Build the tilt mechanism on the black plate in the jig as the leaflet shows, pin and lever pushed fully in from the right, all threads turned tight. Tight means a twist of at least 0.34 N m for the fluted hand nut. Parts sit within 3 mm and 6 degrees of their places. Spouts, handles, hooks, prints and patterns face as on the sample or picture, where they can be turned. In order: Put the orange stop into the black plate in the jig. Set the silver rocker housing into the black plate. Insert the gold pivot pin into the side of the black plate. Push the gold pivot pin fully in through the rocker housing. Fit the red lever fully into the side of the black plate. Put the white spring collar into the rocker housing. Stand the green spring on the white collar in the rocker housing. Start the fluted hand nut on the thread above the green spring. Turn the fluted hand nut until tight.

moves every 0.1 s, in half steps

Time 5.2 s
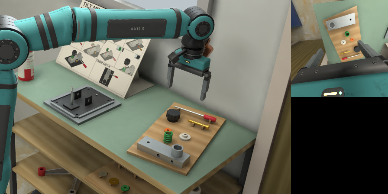C529 R551685584500600500416500555110

R497498499500500500482
R497502503501502497500
R497508508502506495464
R492528524507518484500
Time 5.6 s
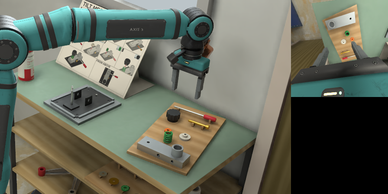C529 R551686585501600500417501556074

R487556544511532474482
R483588567521548460500
R482612585528560452482
R480624592536564449500
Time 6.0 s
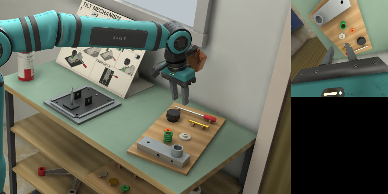C529 R549702597525596508438509578038

R480628592540562450500
R481618576540550459500
R485600560534538467500
R489572537522522480500
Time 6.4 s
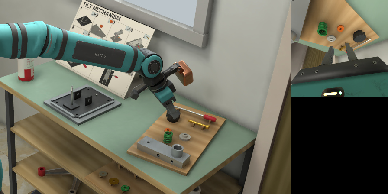C529 R547721609550585517466502594038

R494544517
R496520506505504496500
hold
hold
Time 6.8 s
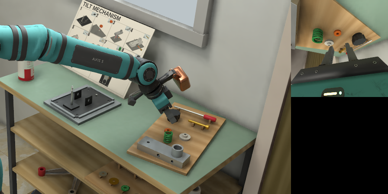C529 R546726611553583518468500595038

hold
hold
hold
R497496499
R497494497
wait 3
R498498501
R498502501
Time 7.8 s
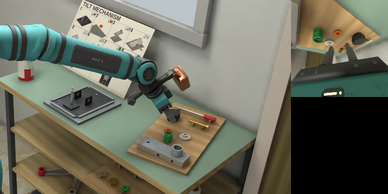C529 R546726611553583518468500595038

R498510501
R501526502
R501542502500498500500
R501554502
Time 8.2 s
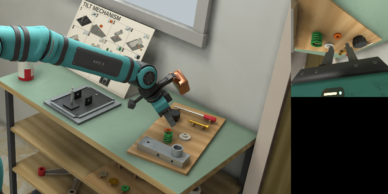C529 R546729611553583518468500595038

R498556501
R497544499
R497526499
R497510499
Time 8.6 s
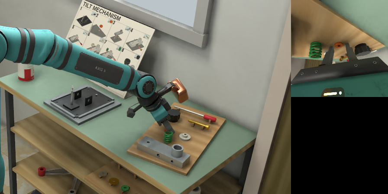C529 R546738611553583518468500595038

hold
hold
R497498499500500500496
hold
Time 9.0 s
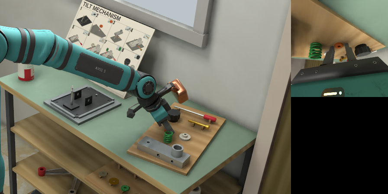C529 R546739611553583518468500595034

R499498498499500498496
hold
R500498500500500500496
R498498501
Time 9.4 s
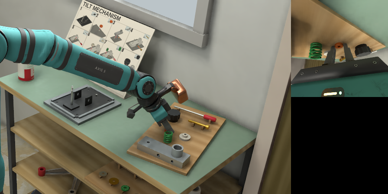C529 R546739611553583518468500595026

R498498501500500500496
hold
R497498499500500500496
R497498499500500500505
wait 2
R497492499
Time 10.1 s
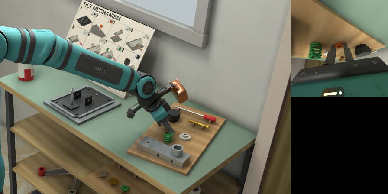C529 R546739611553583518468500595025

R496488501
R483480511500494500500
R463478527499486503500
R427480555498472505500
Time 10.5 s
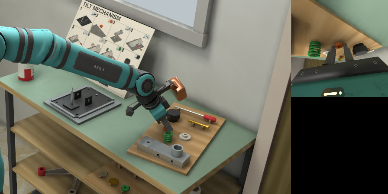C529 R544736613553583519465500594025

R395488578496460506500
R370490596495450509500
R357488606497446508500
R353484612498444507500
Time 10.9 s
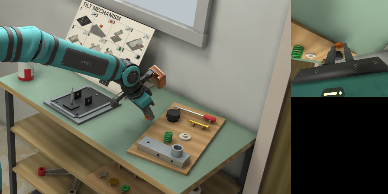C529 R525734628543585529442502581025

R351482613501442504500
R351480613503442503500
R352482610505442502500
R354486609506442500500
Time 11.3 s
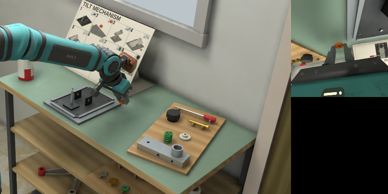C529 R500732647530586541418501558025

R362492604510446498500
R386502586510454498500
R415510562508466499500
R451514534
